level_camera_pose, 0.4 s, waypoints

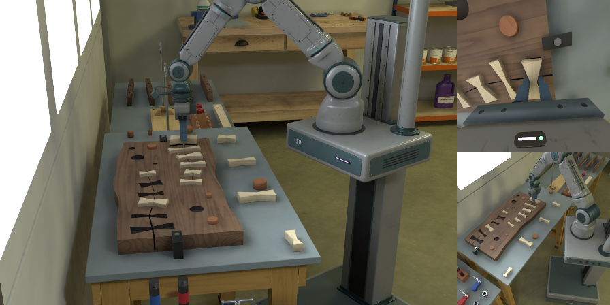R -150 653 1831, 1 100 0, -4 0 100, 19. Base. Camera 723, 0 36 93, 100 0 0
R463663708501600500496500600019 B500500500

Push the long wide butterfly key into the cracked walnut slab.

R463667708501600500495500600000
